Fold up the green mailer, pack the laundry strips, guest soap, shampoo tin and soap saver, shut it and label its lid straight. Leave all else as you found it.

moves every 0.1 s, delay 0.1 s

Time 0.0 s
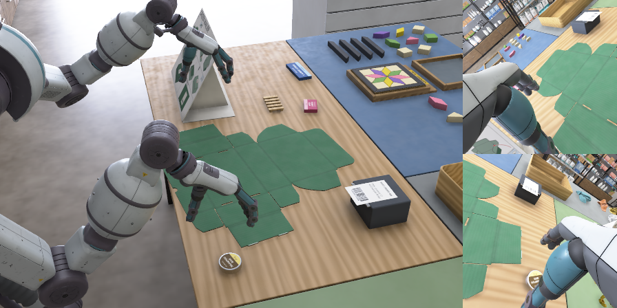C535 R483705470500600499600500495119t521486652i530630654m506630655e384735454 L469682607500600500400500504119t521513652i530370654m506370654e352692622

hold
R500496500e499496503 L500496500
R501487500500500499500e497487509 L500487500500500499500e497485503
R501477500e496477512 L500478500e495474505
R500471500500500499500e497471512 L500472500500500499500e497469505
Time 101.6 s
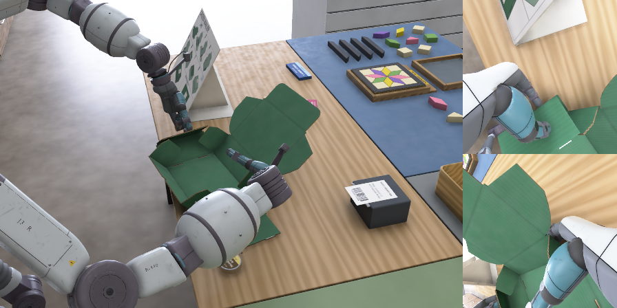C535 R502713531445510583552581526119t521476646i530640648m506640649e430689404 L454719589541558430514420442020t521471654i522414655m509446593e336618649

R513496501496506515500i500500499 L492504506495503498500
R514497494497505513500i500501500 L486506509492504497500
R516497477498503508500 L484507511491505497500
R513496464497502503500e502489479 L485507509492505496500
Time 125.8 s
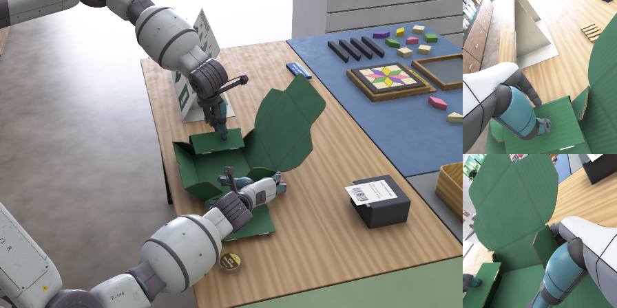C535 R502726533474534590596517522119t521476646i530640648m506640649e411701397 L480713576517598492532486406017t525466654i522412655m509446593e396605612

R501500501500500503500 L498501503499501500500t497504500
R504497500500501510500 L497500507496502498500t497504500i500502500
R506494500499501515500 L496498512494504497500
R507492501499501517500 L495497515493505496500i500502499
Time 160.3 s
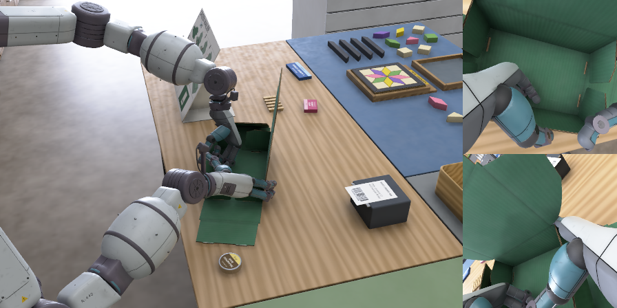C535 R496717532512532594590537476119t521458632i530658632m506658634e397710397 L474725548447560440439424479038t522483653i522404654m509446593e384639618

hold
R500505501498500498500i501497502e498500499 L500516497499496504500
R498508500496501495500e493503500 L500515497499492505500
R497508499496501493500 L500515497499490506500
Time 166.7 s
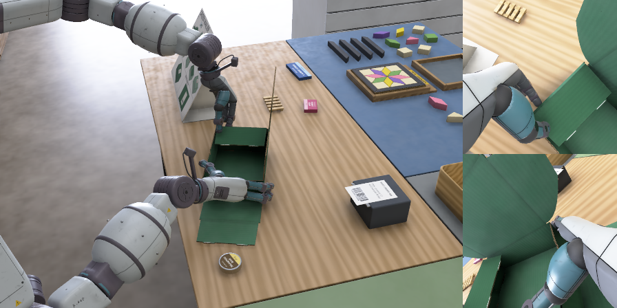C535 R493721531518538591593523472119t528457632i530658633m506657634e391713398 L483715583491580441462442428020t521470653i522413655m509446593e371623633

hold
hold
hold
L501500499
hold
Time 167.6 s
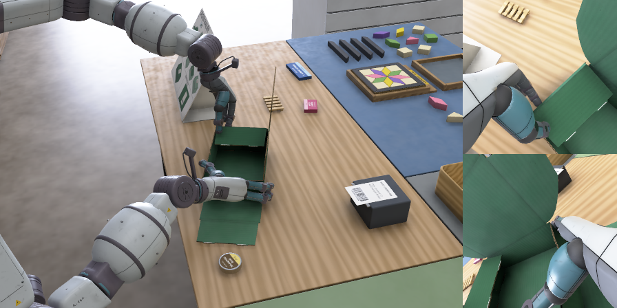C535 R493721531518538591593523472119t528457632i530658632m506657634e391713398 L483715583493583445465446423020t521470653i522413655m509446593e372622632

L501504492515490501500
L501505493516492500500
L501506494517493500500e522492482
L501506494518494500500t501500500e524492479
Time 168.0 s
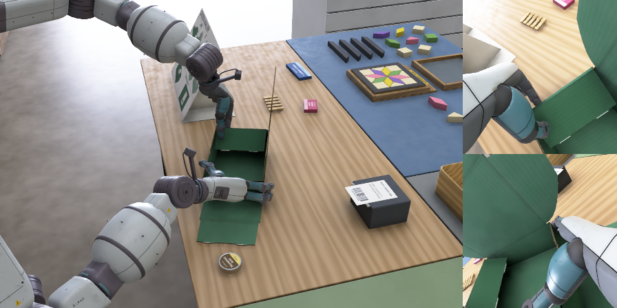C535 R493721531518538591593523472119t528457632i530658633m506657634e391713398 L483717581499594465477465409020t521470653i522414655m509446593e379619628

L502507494518495500500e525495477
L501509493518496500500e525498476
L501508494517496500500i500501499
L501505497511498500500
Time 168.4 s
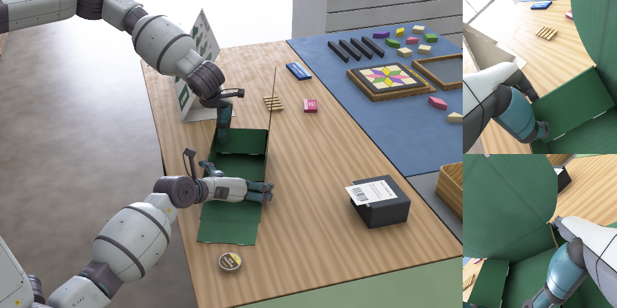C535 R493721531518538591593523472119t528457632i530658633m506657634e391713398 L483719579501599489484490402021t522471653i522413655m509446593e389617619

L501503498
L501502500501500500500
Lm499500500
L501503500501500500500i500503500
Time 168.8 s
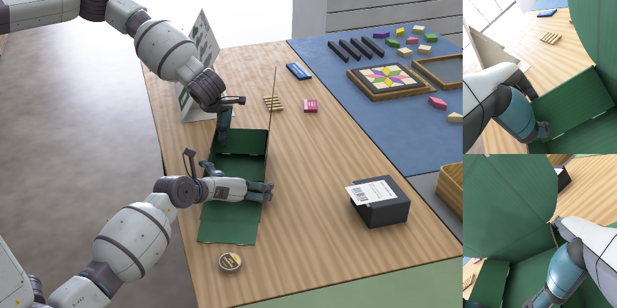C535 R493721531518538591593523472119t528457632i530658633m506657634e391713398 L484719579502600496485496401021t522471653i522413654m509445593e393617615

L500504497505499500500t500499500
L500504496509497500500
L501504496m500501501
hold
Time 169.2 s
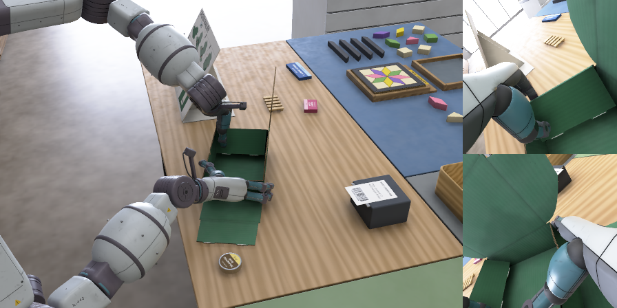C535 R493721531518538591593523472119t528457632i530658633m506657634e391713398 L484720578502600505488505401021t522470653i522412655m508445592e396617611

Li501505499
L500504500500500500500
hold
Li500505499
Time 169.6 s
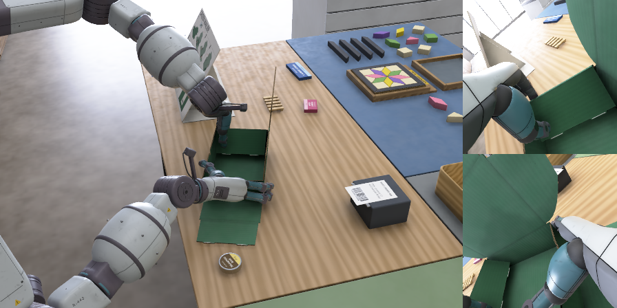C535 R493721531518538591593523472119t528457632i530658633m506657634e391713398 L484720579502600505488505401020t522470653i522413655m508446592e396617611

hold
Lt499499500m501500501
L500505499i500506500
hold
L500505499i501506499m500499502
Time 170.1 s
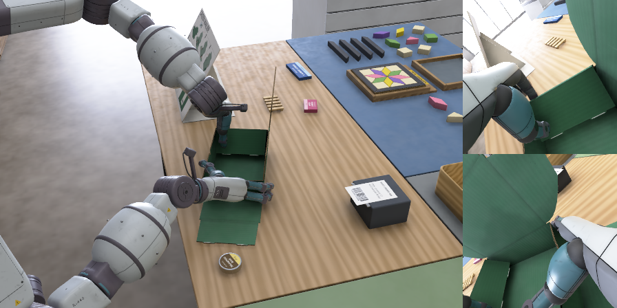C535 R493721531518538591593523472119t528457632i530658633m506657634e391713398 L484720579502600505488506401020t521470653i522413655m509446592e396617611

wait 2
Li501506499
L500506499502500500500i501507499m499499502
L500508498509500499500
L500509496514500498500t501500501i501507499e516503479
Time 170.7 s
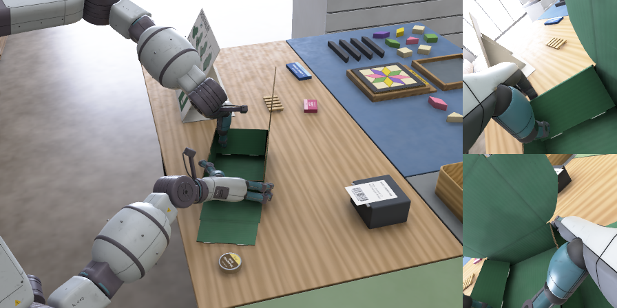C535 R493721531518538591593523472119t528457632i530658633m506657634e391713398 L484720579502600509488509401020t521470653i522414655m509446592e397618610

L500509495516500498500e518504475
L500509495514500498500t501500500e515507477
L500508497508500499500
Lt500500499
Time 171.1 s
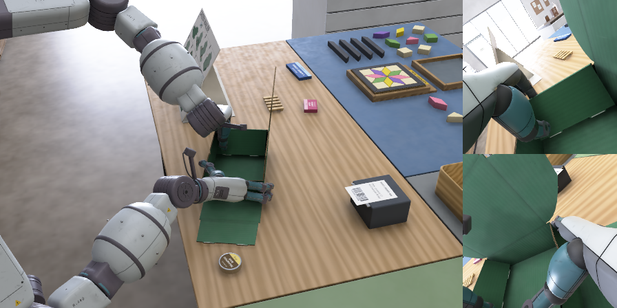C535 R493721531518538591593523472119t528457632i530658633m506657634e391713398 L484721578505595530489530405020t522470654i523413655m508444594e404619601

Lm500501500
Li500507498
Lt500497500i500504499
L500505501497500500500t500495500i500501500m500501499
L500504502496500500500t500498500i500503500
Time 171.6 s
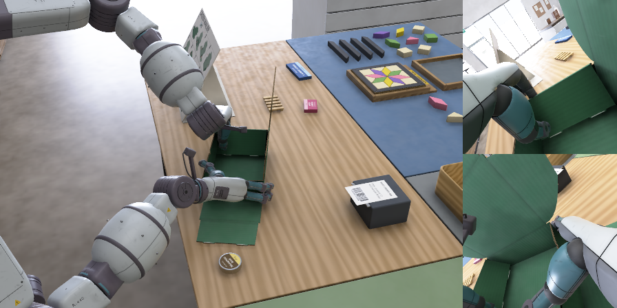C535 R493721531518538591593523472119t528457632i530658633m506657634e391713398 L484721579504595531489531406020t522470653i522414655m508445594e405619600

Lt501488497i502515497m500501497
Lt502477493i504526492m500500496
Lt502472491i505530490m500500496
Lt502482494i505528490m500500496
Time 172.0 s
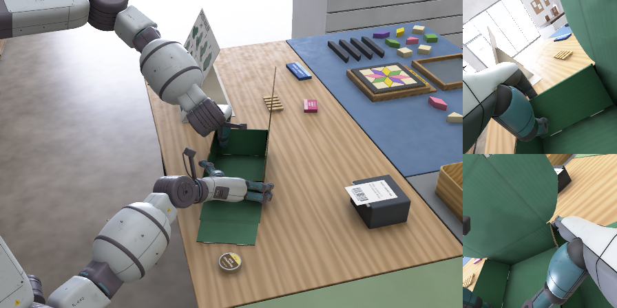C535 R493721531518538591593523472119t528457632i530658633m506657634e391713398 L484721579504596528489529405007t522459651i523418654m508445590e403619602

Li505530489m500500496
L501503498t500495499i505530489m500500496
L501502502m500500496
L501502503t500493498m500500496
